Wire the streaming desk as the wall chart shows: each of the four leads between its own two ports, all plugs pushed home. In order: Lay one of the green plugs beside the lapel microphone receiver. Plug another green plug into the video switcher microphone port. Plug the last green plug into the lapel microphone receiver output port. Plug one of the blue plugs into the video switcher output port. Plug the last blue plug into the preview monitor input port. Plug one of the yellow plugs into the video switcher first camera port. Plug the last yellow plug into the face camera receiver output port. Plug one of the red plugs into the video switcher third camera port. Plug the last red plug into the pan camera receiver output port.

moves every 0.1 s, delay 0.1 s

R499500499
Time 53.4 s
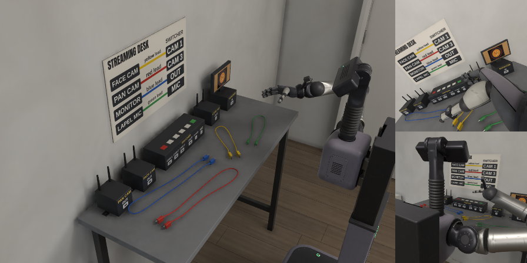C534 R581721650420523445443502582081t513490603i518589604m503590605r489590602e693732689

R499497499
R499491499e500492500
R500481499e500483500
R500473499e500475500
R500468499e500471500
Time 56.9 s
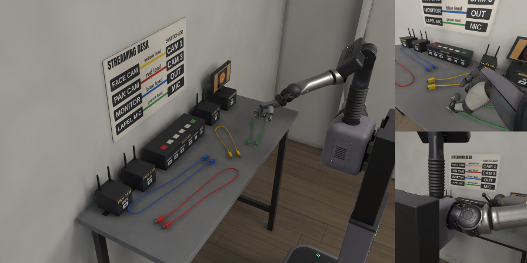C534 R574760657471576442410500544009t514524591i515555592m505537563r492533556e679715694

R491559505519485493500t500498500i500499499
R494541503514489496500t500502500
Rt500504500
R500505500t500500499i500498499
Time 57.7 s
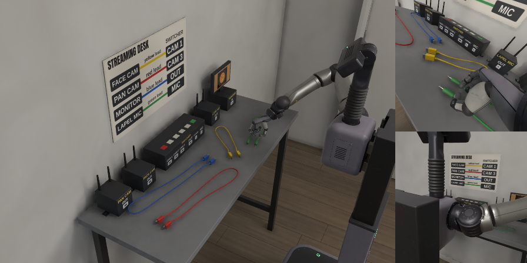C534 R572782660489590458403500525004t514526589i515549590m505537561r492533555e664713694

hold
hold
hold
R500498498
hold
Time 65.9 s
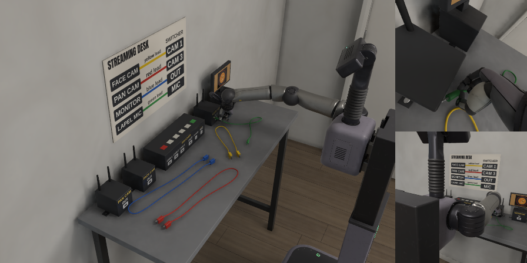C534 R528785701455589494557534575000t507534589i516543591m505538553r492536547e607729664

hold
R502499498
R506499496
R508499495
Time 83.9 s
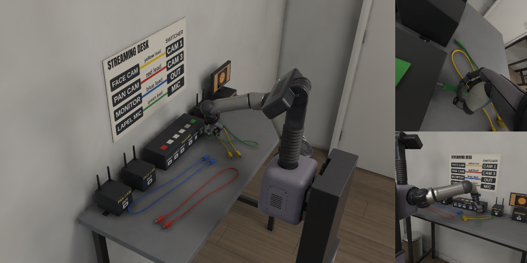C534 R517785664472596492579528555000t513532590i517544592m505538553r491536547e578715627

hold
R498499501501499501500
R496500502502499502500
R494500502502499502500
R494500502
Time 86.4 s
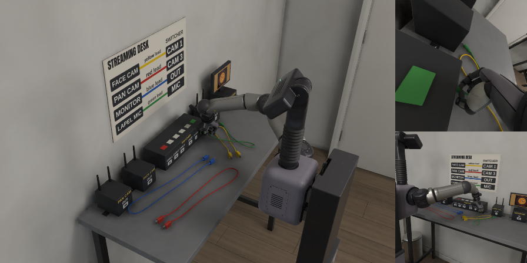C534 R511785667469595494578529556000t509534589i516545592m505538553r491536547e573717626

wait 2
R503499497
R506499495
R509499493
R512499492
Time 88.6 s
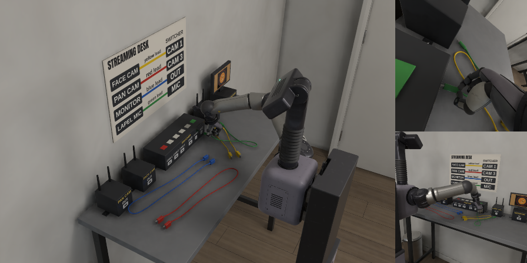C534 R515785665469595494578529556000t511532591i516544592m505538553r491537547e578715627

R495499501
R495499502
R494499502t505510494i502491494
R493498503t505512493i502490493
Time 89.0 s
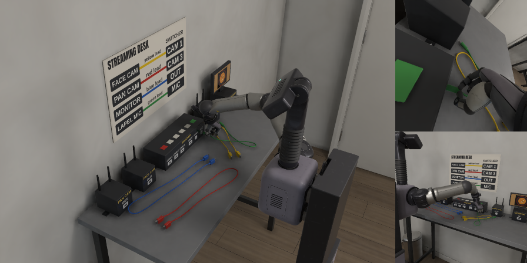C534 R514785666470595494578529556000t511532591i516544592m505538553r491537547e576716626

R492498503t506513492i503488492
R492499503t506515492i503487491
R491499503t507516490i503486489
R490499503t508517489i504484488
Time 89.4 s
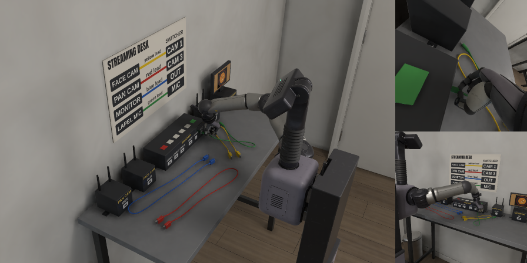C534 R513785667470595494578528556000t510533590i516544592m505538553r491537547e574716626

R489499504t508517489
R487499505
R487500505
R487500505
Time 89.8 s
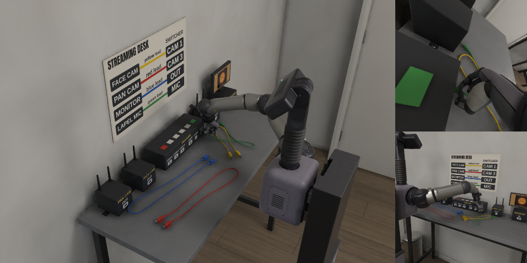C534 R512785667470595494578528556000t509534590i516544592m505538553r491537547e571717625

hold
hold
hold
R492500502
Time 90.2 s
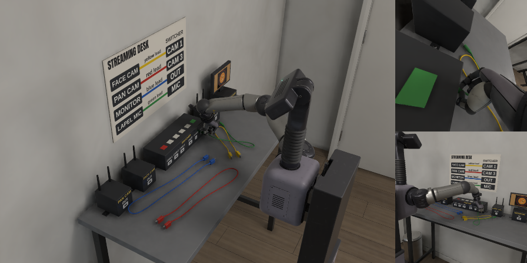C534 R511785668470595494578528556000t507535589i516545593m505538553r491537547e570718625

R495500501
R498500499
R501500497
R503500496
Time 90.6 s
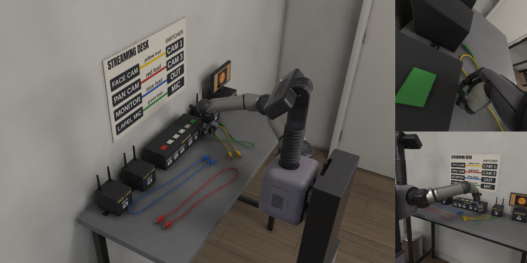C534 R511785667469595494578529556000t508535589i516545592m505538553r491537547e572717625

R504499495
R504499496
Rt507514492i503485490
Rt507516490i504485489
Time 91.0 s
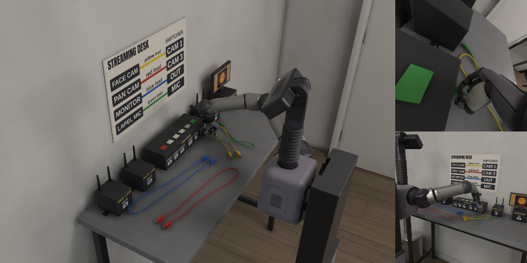C534 R512785667469595494577529556000t510533590i516544592m505538553r491537547e574716626

hold
Rt507517489
Ri504485488
hold
Ri504485489
Rt506512492i502490492m500500502r501499502
Rt504502497i500500497m500499504r500499504
Rt503495500i499507500m500498507r500498507
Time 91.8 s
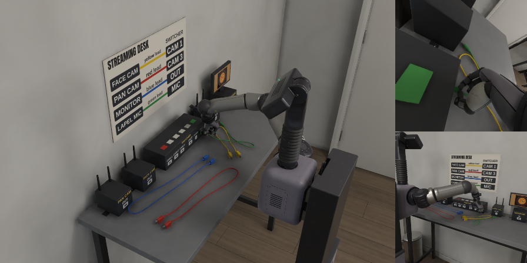C534 R512785667469595494577529556000t510533590i516544591m505538554r491536548e574716626

Rt503495500i498508500m500499507r500499505
Rt504495500i499508501m500499504r500499504
Rt502497501i499503501m500500502r500499503
Rt501499500m500501501r500499502
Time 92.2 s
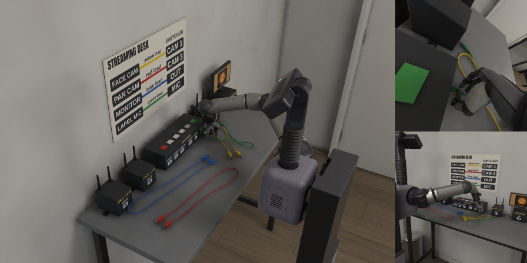C534 R513785666469595494578529556005t515527590i515552591m505536561r491534554e574716626

Ri500499500m500501501
hold
Rt500501501m500500501
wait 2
R501492500
R503485501501499500500
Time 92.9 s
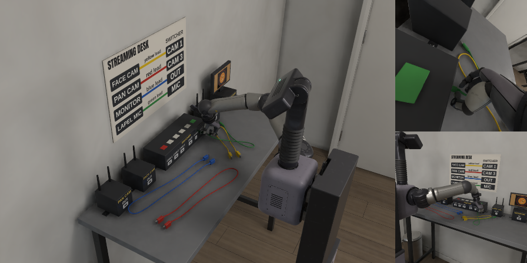C534 R513785666469595494578529556005t515527591i515552592m505536562r491534556e574716626

R510477499503495500500
R519474496506490500500t500500499
R531471493510484500500e552492505
R538472491513479501500
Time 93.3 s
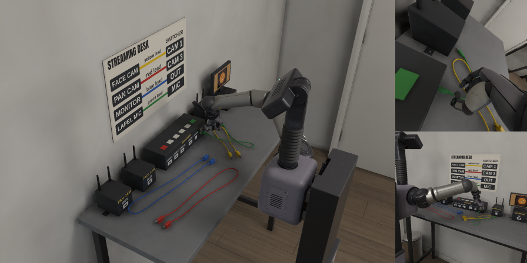C534 R517778666470595496573526563004t515527591i515552592m505536562r491534556e580713626

R538476495514481501500
R533483503514487501500
R522496520513501500500
R512509536512514501500
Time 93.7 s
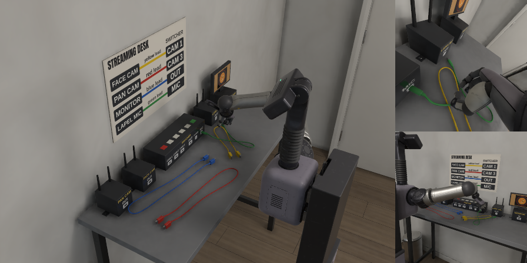C534 R530770667468595506558514580004t515527590i515552592m505536562r491534556e601714627

R506518547512522501500
R504522550511524500500
R503525549511524500500
R503525545511523500500
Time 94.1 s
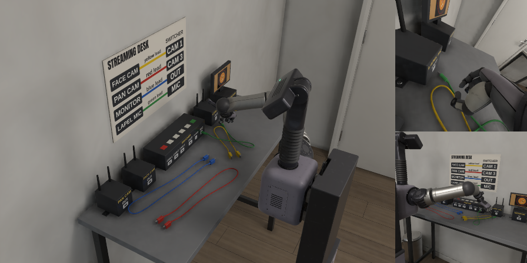C534 R533776683472593526576505564004t515527590i515552592m505536562r491534556e596715628

R502518531508516500500
hold
hold
hold
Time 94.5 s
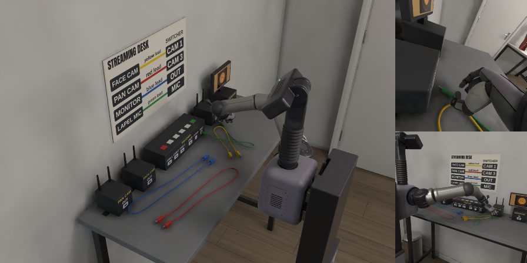C534 R533782694478590538586500550004t515527590i515552592m505536562r491534556e583718628

hold
hold
Rt503503504i501497501m499498498r500500497
Rm499499497
Rm499499497
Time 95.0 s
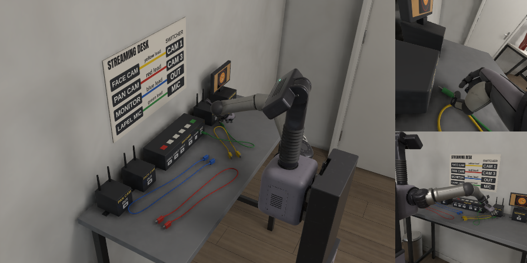C534 R533782694478590538586500550002t516528592i515551592m505535561r491534554e583718628

Rt502502503i501497500m500500497r500499498
Rt502501503m500500497r500499498
Rt502500503i501497501m500500497r500499498
Rt501499503i501497501m500499497r500499498
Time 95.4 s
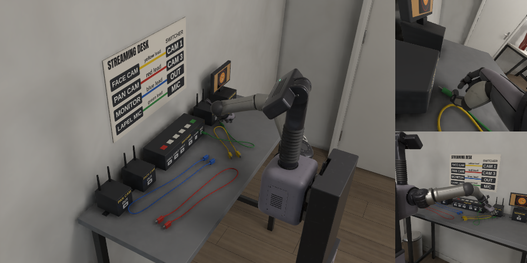C534 R533782694478590538586500550000t519530596i516547593m505535557r491533551e583718628

Rr500499498
Rt500499502i501497500m500499498
Rt500499502i500497500
Rt500499502
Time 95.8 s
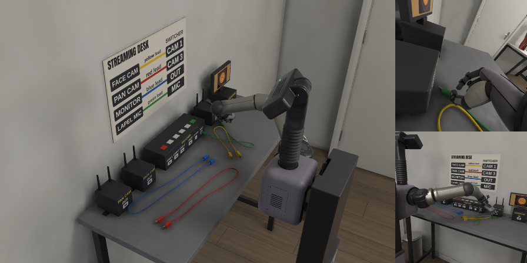C534 R533782694478590538586500550000t519529599i518544594m505534555r491532549e583718628

Rt500499502i500499501
Rt500498501i500500501
Rt499497501i500497500
Rt499498501i500501501
Ri500502502
Ri500503502
Rt499500501i500502502
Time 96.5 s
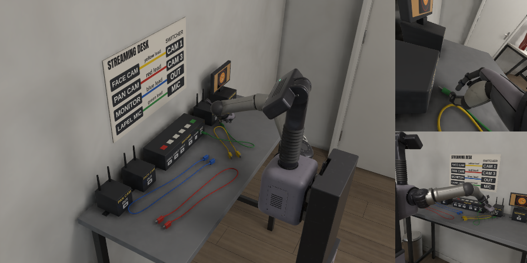C534 R533782694478590538586500550000t518526602i518543595m505534554r491532549e583718628

hold
Rt498500501i500501502
Rt499498501i500501501
Rt499497501i500502501
Ri500502501
hold
Ri500501501
Ri500501501
hold
Ri500497500
Ri500501501
hold
Ri500503501
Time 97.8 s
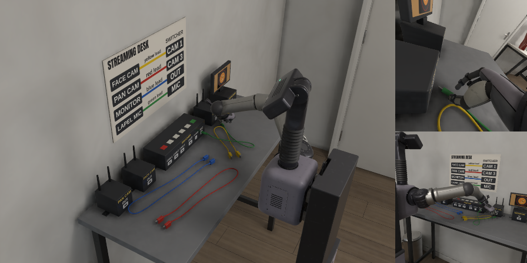C534 R533782694478590538586500550005t516523604i518547601m505534554r491532549e583718628

Ri500502501
hold
Ri500501501
Ri500501501
Ri500501501
Ri500501501
Ri500501501
Ri500502501
hold
Ri500502501
R500499500
R498499504497500498500
R495501507494500496500i500501501
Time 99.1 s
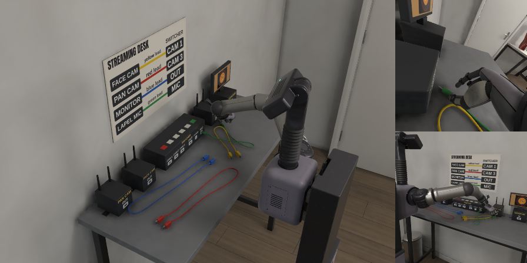C534 R533782694478590538586500550009t516523604i518554605m505534554r491532549e582718628

R495505506494500496500i500501501
R497509502
R500511500
R501511499
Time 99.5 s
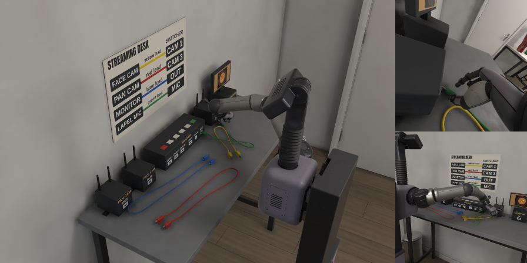C534 R532784696482593532586500550009t516523604i518555606m505534554r491532549e578720628

hold
hold
hold
hold
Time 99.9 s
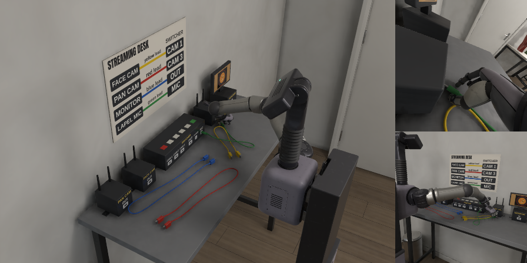C534 R532787696482593532586500550009t516523604i518555606m505534554r491532549e577721628

Rt499504501i500497500
hold
Rt499505500
Rt499507500i500497500
R500500499t499508499i500497500
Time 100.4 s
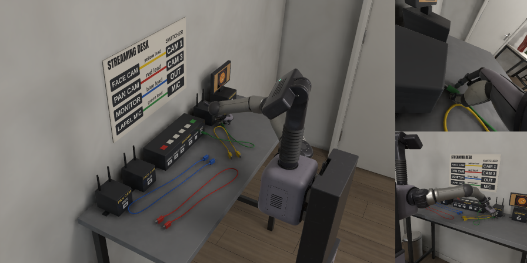C534 R532787696482593532586500550004t515527605i518552606m505534554r491532549e577721628

Rt500508499i500497500
Rt501510497i500497500
Rt502509497
Rt502507498i501497500
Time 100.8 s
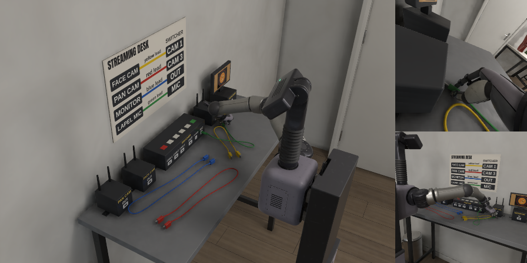C534 R532787696482593532586500550000t515533605i518553607m505534554r491532549e577721628

Rt501505498
Rt501503499i500495499
Rt501500500
Rt500498500
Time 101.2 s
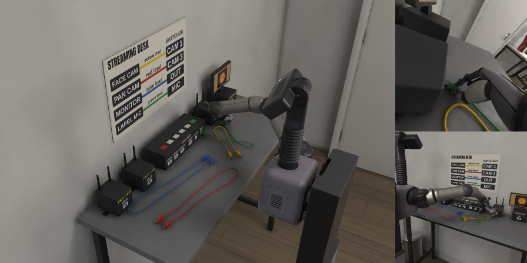C534 R532787696482593532587500550000t517534604i519554607m505534554r491532549e577721628

R502499498
R510495495
R521492490t499500500
R533492486t498501500
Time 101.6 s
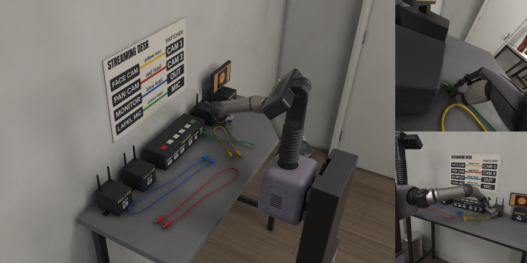C534 R534787695482593532586499550000t516530605i519552607m505534554r491532549e579721628

R540496483t497503500i500497499
R536502484t499505500
R526506487t501506499i500497499
R514505492t501507498
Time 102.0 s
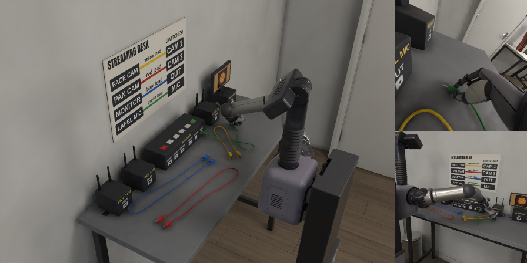C534 R547786690481593532586500550000t514531605i519551606m505534554r491532549e594718629

R506503495
hold
Rt502499500
Rt503497500
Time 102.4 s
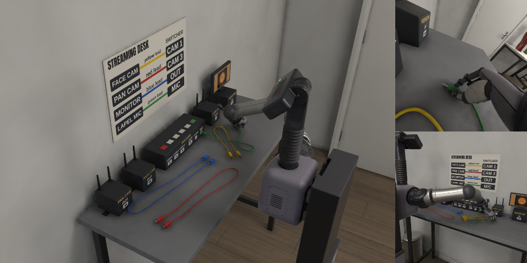C534 R549787689481593532586500550000t515533605i519552607m505534554r491532549e598719629

Rt503497500
Rt502497499
Rt504496499i500503500
Rt504496499i500503500
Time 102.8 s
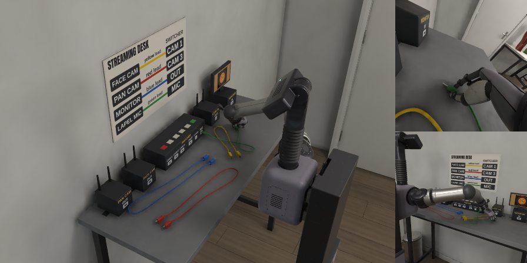C534 R549787689482593532586500550002t517528605i519550606m505534554r491532549e598719629

Rt502493500i500503500
Rt498495500i500503500
Rt496498501i499503500
hold
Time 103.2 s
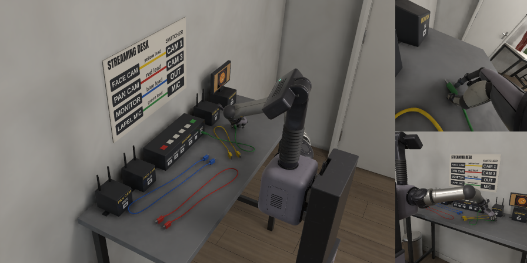C534 R549787689482593532586500550010t519522604i519554606m505534554r491532549e598719629

Rt498501500
Rt498502500
Rt497502499
Rt497502499
Rt497501499
Rt499500500
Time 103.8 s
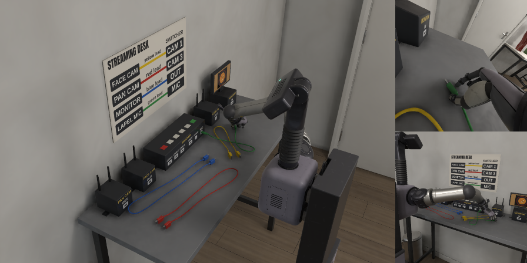C534 R549787689482593532586500550008t515524604i518555606m505534554r491532549e598719629

Rt501498501
Rt501497501
R500498499t501497501
R500493500t501497501
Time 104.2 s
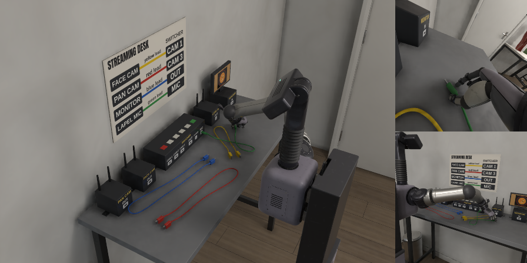C534 R549787689482593532586500550010t515522605i518555606m505534554r491532549e598719629

R500487499501500500500t501498501
R502485495504500502500t501501500
R504487490506500504500
R504492491505500504500t500502499
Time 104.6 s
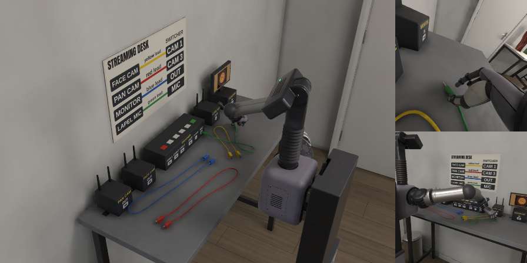C534 R549783688480592534586500550011t516521605i518555606m505534554r491532549e600719628

R502496495503500502500
hold
hold
hold
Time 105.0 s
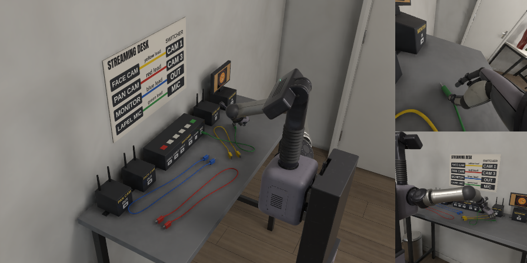C534 R550782687478590538586500550010t516523605i518555606m505534554r491532549e604719628

hold
Rt498483502i497521501m501503508r500501505
Rt497469500i497533498
Ri496528497
Rt499482496i497514496r500502503
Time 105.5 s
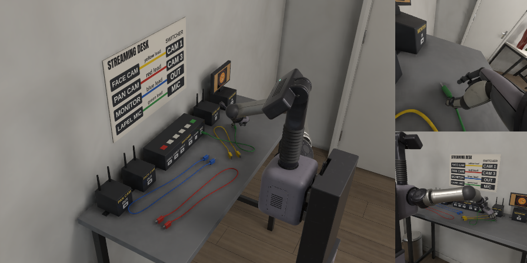C534 R550782687478590538586500550036t514507607i516575607m505536560r491532553e604719628

Rt499492498
Rr500501501
hold
hold
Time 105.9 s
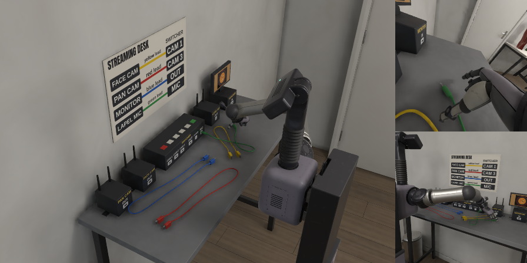C534 R550782687478590538586500550061t513489603i513589603m505537562r491534556e604719628

hold
Rt500507501i499495501
Rt500512498i499486495
Rt500514493i500482488
Rt500513487i501487487
Rt500510489i501491493
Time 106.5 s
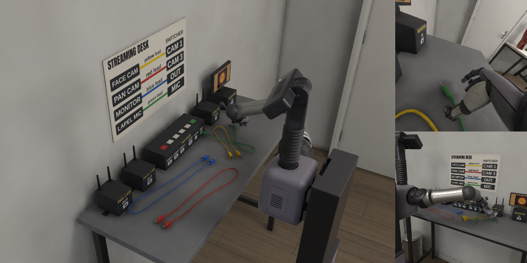C534 R550782687478590538586500550038t513504600i513571596m505537562r491534556e604719628

Rt501511493i501490498
Rt501510497i501488500
Rt501512499i501488500
Rt501509500i501495500
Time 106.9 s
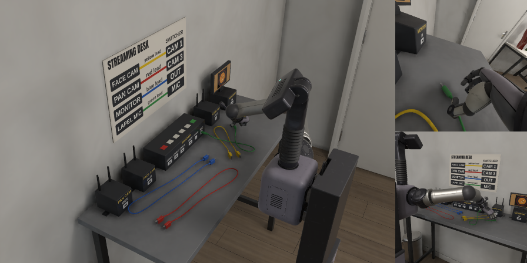C534 R550782687478590538586500550018t514517590i514558592m505537562r491534556e604719628

Ri501496500
Rt500504500
Rt499496499i500497499
Rt500499499i501495498m500500499r500500498
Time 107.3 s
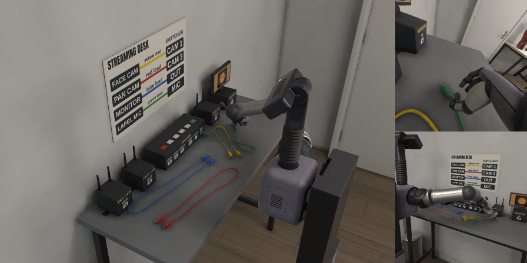C534 R550782687478590538586500550007t514525591i515553592m506537562r491534556e604719628

Rt501502500i500499500m500500501r501500500
Rm500500501r500500501
Rt500502500r500500501
Rt500501499i500498499m500500499r500500499
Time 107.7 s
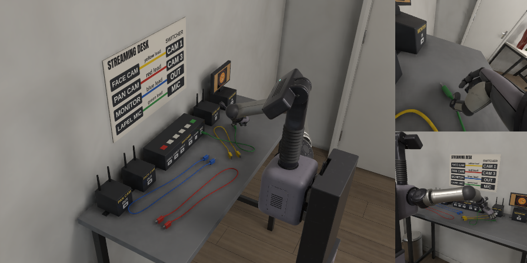C534 R550782687478590538586500550006t515526590i515551591m506537563r492534556e604719628

Rt500501500i500501500m499500500r500500499
Rr500499500
Rr500500501
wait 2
R499501499500507500500
R497503499500514500500
